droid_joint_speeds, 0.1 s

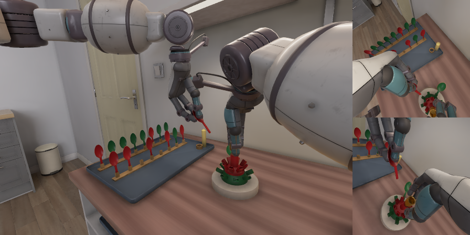R joints 92 25 -60 101 44 -82 39, 783 51 129, 0 0 -100, 91 41 1, 38, tips 21 29 153, 34 87 154, 9 88 155. L joints 137 44 -107 98 94 -86 144, 773 178 205, 9 -51 -86, -3 -86 51, 0, tips 22 -50 153, 34 -61 154, 10 -64 154. Torso joints 413. Base. Camera 348 -147 323, 70 68 -23, 68 -73 -7

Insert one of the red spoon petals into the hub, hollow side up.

[0.00, -0.03, -0.01, 0.00, -0.02, -0.02, 0.02, 0.71, -0.002, 0.023, 0.000, 0.000, -0.025, 0.000, 0.000, -0.030, 0.000, 0.00, 0.00, 0.00, 0.00, 0.00, 0.00, 0.00, 1.00, 0.000, 0.000, 0.000, 0.000, 0.000, 0.000, 0.000, 0.000, 0.000, 0.000, 0.000, 0.000, 0.00]
